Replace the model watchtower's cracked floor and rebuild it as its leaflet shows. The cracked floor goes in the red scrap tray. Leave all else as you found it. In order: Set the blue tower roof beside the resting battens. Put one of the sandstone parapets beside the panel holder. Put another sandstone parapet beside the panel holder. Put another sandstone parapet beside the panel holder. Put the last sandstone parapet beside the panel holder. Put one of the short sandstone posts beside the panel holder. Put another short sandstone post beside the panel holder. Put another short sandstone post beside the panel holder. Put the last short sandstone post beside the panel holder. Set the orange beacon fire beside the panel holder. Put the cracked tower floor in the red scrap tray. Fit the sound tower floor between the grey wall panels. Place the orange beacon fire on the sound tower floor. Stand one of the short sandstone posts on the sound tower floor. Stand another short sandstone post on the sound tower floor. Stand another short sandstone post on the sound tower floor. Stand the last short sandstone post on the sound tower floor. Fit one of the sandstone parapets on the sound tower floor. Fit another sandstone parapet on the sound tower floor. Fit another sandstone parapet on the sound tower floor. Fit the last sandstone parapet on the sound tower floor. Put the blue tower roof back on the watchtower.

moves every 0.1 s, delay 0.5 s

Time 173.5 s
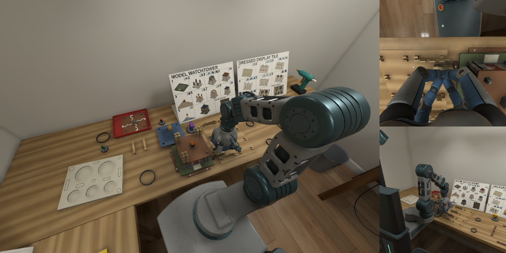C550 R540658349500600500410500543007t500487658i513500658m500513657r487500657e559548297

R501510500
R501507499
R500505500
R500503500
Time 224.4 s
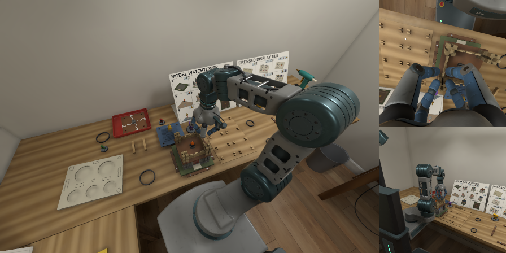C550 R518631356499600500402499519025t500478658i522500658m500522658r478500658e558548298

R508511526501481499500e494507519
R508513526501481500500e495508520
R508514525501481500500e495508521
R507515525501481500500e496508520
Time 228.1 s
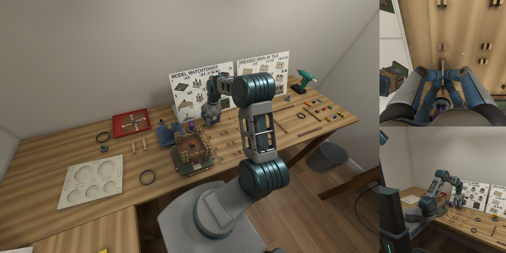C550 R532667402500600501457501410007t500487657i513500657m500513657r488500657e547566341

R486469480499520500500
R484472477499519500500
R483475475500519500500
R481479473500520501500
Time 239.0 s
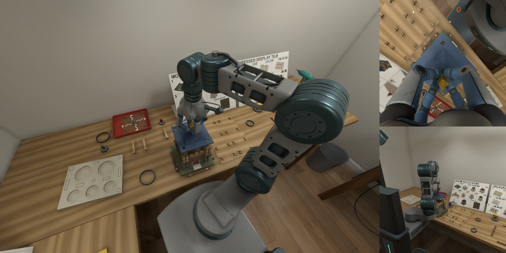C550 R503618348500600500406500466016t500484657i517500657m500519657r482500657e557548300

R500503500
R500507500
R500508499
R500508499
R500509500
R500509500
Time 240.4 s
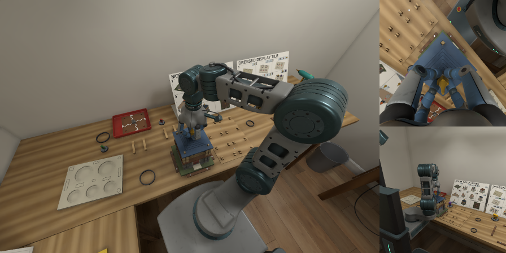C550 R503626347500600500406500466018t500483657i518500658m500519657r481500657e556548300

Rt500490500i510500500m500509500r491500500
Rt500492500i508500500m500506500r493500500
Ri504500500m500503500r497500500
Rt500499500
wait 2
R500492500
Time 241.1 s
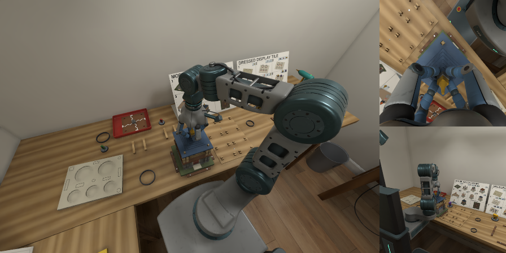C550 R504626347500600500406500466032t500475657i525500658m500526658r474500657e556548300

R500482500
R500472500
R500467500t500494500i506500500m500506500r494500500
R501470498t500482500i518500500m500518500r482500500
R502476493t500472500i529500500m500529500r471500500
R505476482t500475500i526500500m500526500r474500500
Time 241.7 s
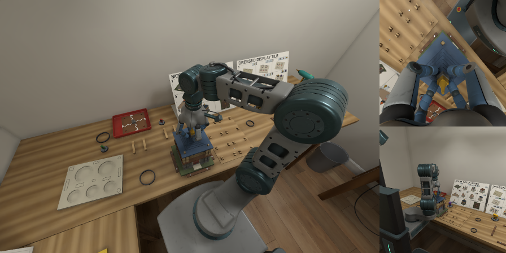C550 R504625347500600500406500466036t500472657i527500658m500528658r473500657e557548300

R508473472
R511471465
R512471461
R512471460
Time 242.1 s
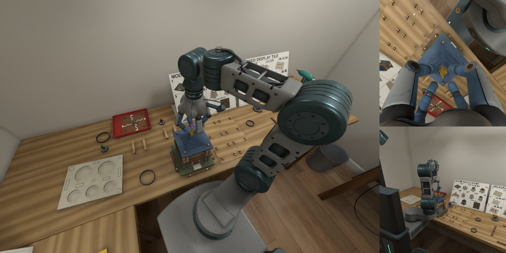C550 R504613347500600500406500466050t500465658i533500658m500534658r467500657e558548299

R512473462e519505499
R509479471499500499500
R506486479
R502493490
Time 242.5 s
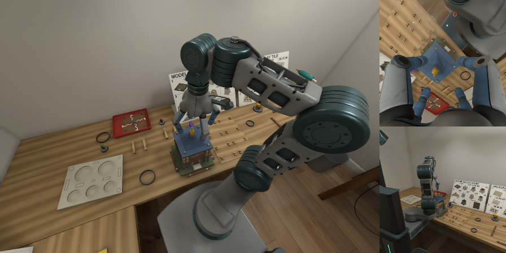C550 R507601336500600500406500466099t500441658i558500658m500559658r442500657e565549295

R501498497
hold
hold
hold
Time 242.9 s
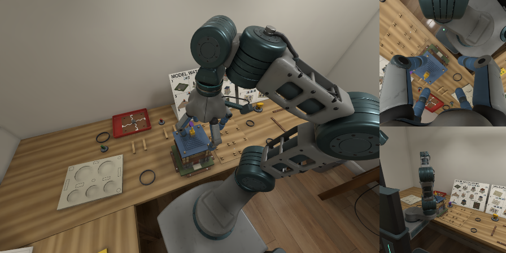C550 R512590321500600501406500466100t500440658i559500658m500559658r441500657e573551294

hold
hold
hold
hold
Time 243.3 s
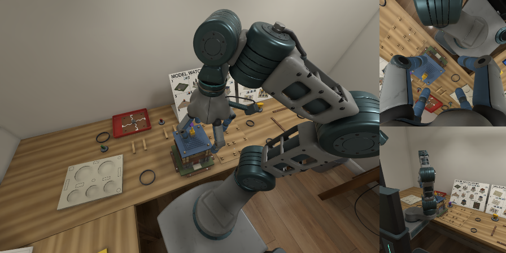C550 R512588319500600500406500466100t500440658i559500658m500559658r441500657e574551294

hold
hold
hold
hold
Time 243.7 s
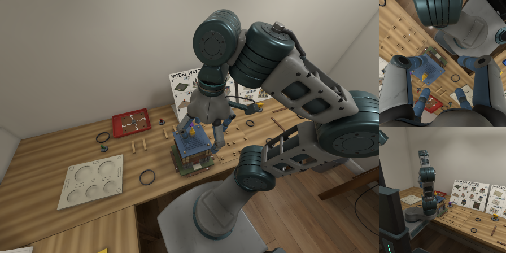C550 R512588319500600500406500466100t500440658i559500658m500559658r441500657e574551295

hold
hold
hold
hold
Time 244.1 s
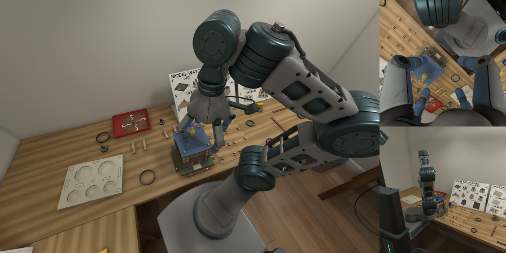C550 R512588319500600500406500466100t500440658i559500658m500559658r441500657e574551295

done
